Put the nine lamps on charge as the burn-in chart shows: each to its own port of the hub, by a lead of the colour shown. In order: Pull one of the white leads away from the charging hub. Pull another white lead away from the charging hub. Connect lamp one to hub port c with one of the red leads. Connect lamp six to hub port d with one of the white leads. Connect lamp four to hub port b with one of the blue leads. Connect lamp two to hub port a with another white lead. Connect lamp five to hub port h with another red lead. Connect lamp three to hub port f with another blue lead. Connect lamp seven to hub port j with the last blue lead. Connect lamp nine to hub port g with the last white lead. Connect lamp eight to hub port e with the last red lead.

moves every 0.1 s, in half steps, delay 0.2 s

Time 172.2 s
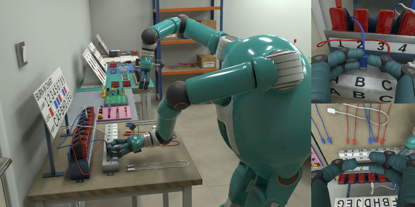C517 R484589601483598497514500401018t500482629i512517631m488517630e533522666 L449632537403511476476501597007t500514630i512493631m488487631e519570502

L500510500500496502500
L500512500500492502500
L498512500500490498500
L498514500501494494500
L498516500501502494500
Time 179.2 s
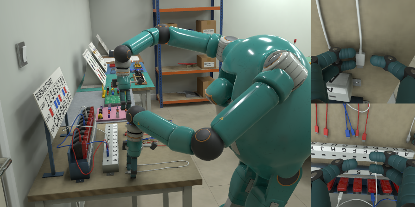C517 R466604574498600500526500403018t500482629i512517631m488517630e507531636 L474647515487599508512509401023t500520629i512480630m488481631e535595458

L507504507488500498500
L506504503492500499500
hold
Li500499502
hold
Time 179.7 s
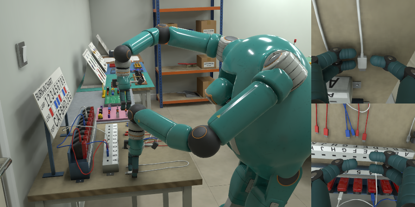C517 R466604574498600500526500403018t500482629i512517631m488517630e507531636 L475647516488599499512501401022t500520629i512481629m488481631e533594461

L500502500
L498502500
L496502499i500498502
Li500498503
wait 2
Lt500495500i500504501m500505500
L498504498i500505501
L498506498i500505500m500505500
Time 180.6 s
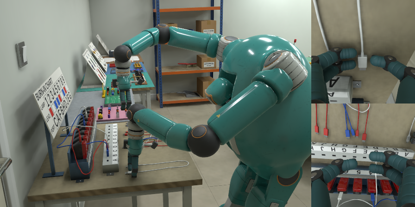C517 R466604574498600500526500403018t500482629i512517631m488517630e507531636 L475647516488599499512500401022t500520629i512482630m488481631e533594462

Lt500497500i500505500m500505500
Lt500497500i500504501m500505500
Lt500502500i500504501m500500499
Li500504501m500499499
Li500504501
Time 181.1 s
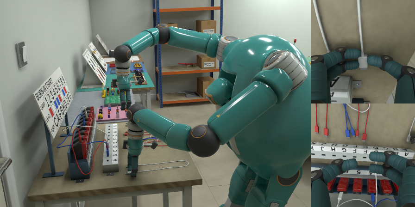C517 R466604574498600500526500403018t500482629i512517631m488517630e507531636 L475647516488599499512501401010t500515630i512489630m488486631e533594462

Li500504501
Lt500494497i500502499m500504498
Lt500488494i500506496m500509496
Lt500485491i500509494m500512494
Lt500486493
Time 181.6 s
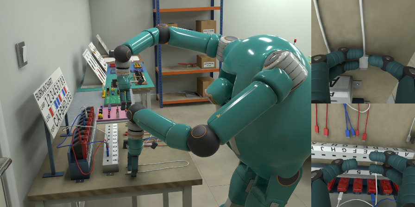C517 R466604574498600500526500403018t500482629i512517631m488517630e507531636 L475647516488599499512501401009t500516629i512492630m488487630e533594462

Lm500511495
L500502500
L500496500i500510495
L500488498
L501474490
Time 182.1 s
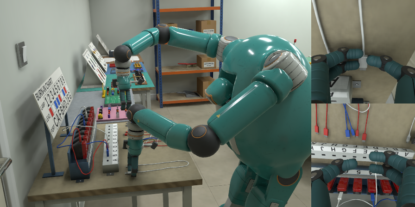C517 R466604574498600500526500403018t500482629i512517631m488517630e507531636 L475647516488599499513500401008t500514629i512492629m488487630e533594462

R500500498 L505462478t500486491i500511494m500513494
R504508488 L511456465
R505518474500498500500e491502479 L514458455
R508532457 L515466446
R508540439500500500500 L516472442
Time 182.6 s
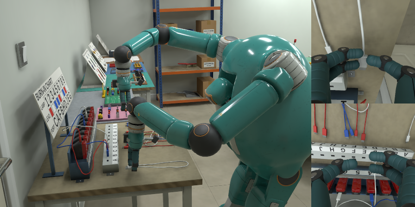C517 R466605573498600500526500403018t500482629i512517631m488517630e507532635 L476639511487599499512500401007t500514629i512492630m488487631e533591457

R512552423 L516476438
R515560413 L516480436
R516564407e481536417 L516486442
R514562407e487536414 L512490455
R514560411e493540416 L507496477
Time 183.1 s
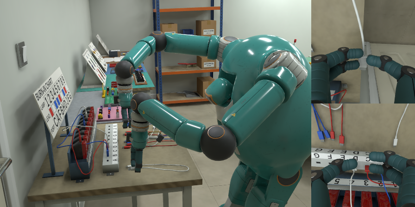C517 R469617555499600500527500404018t500482629i512517631m488517630e502538620 L480632495487599499512500401007t500514629i512492630m488487631e540587443

R515558419e498542421
R513548433 L500502500
R509536447
R504520470
hold
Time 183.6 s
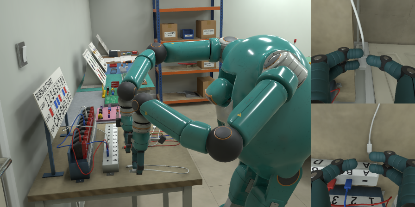C517 R473633533499600500527501404018t500482629i512517631m488517630e500549598 L482630489488599499512500401007t500514629i512492630m488487631e543586439

hold
hold
R506522501
R510546501
R510554503
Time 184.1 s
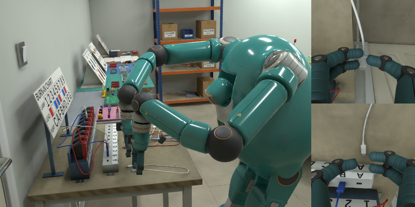C517 R473636529498600500527500404018t500482629i512517631m488517630e501551594 L482630489488599499512500401007t500514629i512492630m488487631e543586439

R506544503498502500500
R504534503
R502524500
R500516500
R498510500
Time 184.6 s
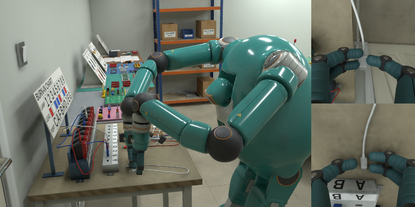C517 R475648529499600499526499403018t500482629i512517631m488517630e501558594 L482630489488599499512500401007t500514629i512492630m488487631e543586439

Re501496494
R500502500
hold
Rt500499501
Rt500503501i500497501m500496501
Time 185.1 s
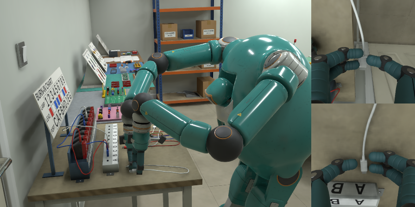C517 R475649529498600499526499403018t500482629i512517630m488517630e501559593 L482630489488599499512500401007t500514629i512492630m488487631e543586439

R500504500t500504500i500496500m500495500
Rt500504500i500495500m500495500
Rt500504500i500495500m500495499
Ri500496501m500495500
Rt500500501i500496501m500498500
Rt500499500i500500501
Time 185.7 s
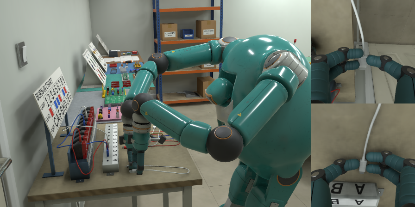C517 R475649529498600499526499403009t500486629i512512630m488512630e501559593 L482630489488599499512500401007t500514629i512492630m488487631e543586439

Rt500505497i500496498m500495497
Rt500510494i500492496m500491495
Rt500514492i500489494m500488493
hold
hold
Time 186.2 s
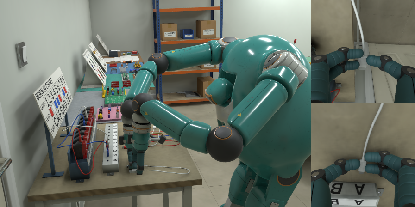C517 R475649529498600499526499403006t500487629i512510630m488510630e501559593 L482630489488599499512500401007t500514629i512492630m488487631e543586439

R500498500 L500494500
R500488500 L500488500
R500470500 L498478498
R502452500 L499468496
R502436500 L501456496e491470493
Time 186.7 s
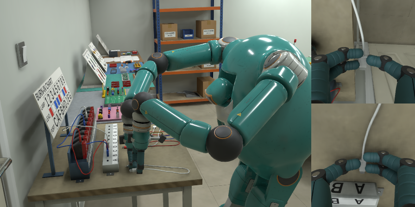C517 R475648529498600499526499403005t500487629i512508629m488510631e501559593 L482629489488599499512500401007t500514629i512492630m488487631e543586439

R502422500 L501448494e488452486
R502416500 L499442492e488444484
R502414500 L499442492e490442485
R502412502 L499440492e490440487
R502406500 L499436494e491436489
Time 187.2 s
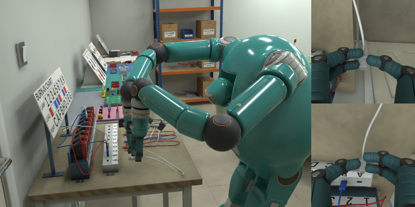C517 R476630529498600499526499403005t500487629i512508629m488510631e500547597 L482617487487599499512500401007t500514629i512492630m488487631e540576436

R502402500 L499432494e493436491
R502396500 L499426492500498500500e495432493
R502402502 L501430492e497438496
R502408500 L499434494e499440496
R500424500 L499448496e498454500
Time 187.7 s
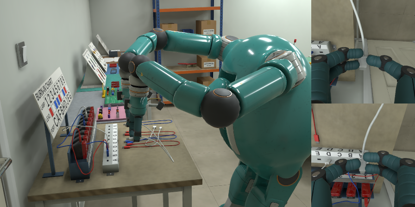C517 R476603530498600499526500403005t500487629i512508629m488510631e502532600 L482598485487599499513500401007t500514629i512492630m488487631e538558432

R500446500 L501462496
R500470500 L500478498
hold
hold
L498500500
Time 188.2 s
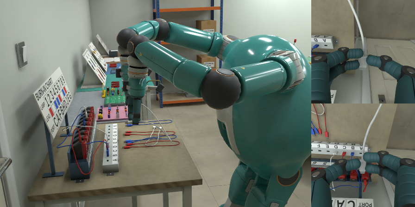C517 R476585530498600499526500403005t500487629i512508629m488510631e504524600 L482585484487599499513500401007t500514629i512492630m488487631e538548432

hold
R500500500
hold
hold
hold
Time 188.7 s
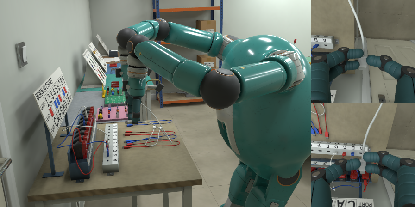C517 R476585530498600499526500403005t500487629i512508629m488510631e504524600 L482585484487599499513500401007t500514629i512492630m488487631e538548432

hold
R500500500499476506500 L500502500495526505500
R500502502500450514500e502492514 L500502498489552511500
R499504504503436523500 L502502498484566516500
R499502504507428527500 L500504500480576518500
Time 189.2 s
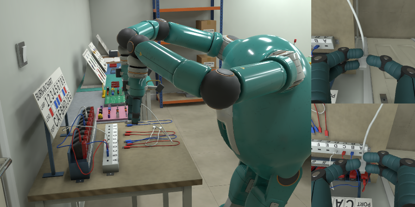C517 R476585530497600499533500406005t500487629i512508629m488510631e504524601 L482586484486599498505499400007t500514629i512492630m488487631e539548432

R499506504512420530500 L498506500473582519500
R497506506516416532500e503490521 L496506497467586520500
R497508506522414535500 L496508498461586521500
R497506506527414540500 L498508498457586521500
R495508505533418543500 L496510499453582520500
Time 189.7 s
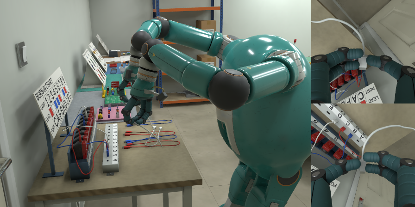C517 R475587531473596496584521450005t500487629i512508629m488510631e504522606 L481587484466594493440473425007t500514629i512492630m488487631e543548428

R493508505537422543500e508480503 L494510499451576522500
R493510505541430542500e507478493 L496510499451570520500
R493510505545436544500 L496510499449562520500
R485512504548440549500 L492512501449554522500
R473510503550444553500 L488512502447550523500
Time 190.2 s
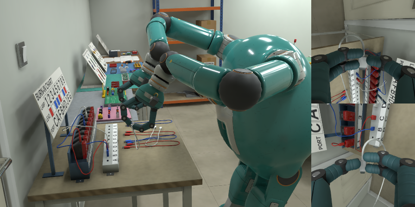C517 R472589532442581492576557531005t500487629i512508629m488510631e506517608 L479589483441580488419441502007t500514629i512492630m488487631e548547424

R459514503557452560500 L485518504443546523500
R445514501562456567500 L483520506440544524500
R436516498564464567500 L479522505438538526500
R430516497564472565500 L477522509436534528500
R428516499559482560500 L477522509438528526500
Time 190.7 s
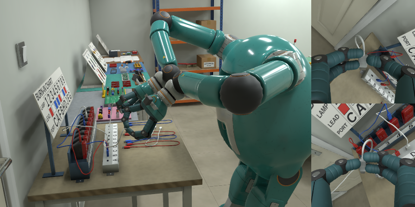C517 R463592533413547488514548586005t500487629i512508629m488510631e506517598 L475592484419557484449446567007t500514629i512492631m488487631e548550423

R430516497550490553500e492566455 L477520509442522525500
R436518496535496539500e483578488 L479518509447516523500
R442520498523500525500e481574510 L481518510453512522500
R448522499512500514500e484562516 L483516508463508517500
R454526498e491548509 L487512504474504513500
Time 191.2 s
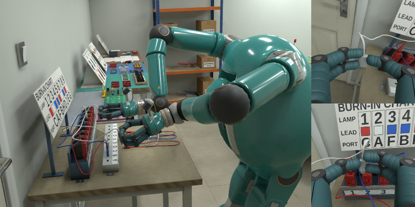C517 R444595532401505485485499599005t500487629i512508630m488510631e505531584 L468598486405526482478487597007t500514629i512492631m488487631e542557429

R458526497e496538501 L494504503487502508500
R464530495e496544503
R470530496e495546509
R478520497e499532506 L500498500500500500500
R490512501
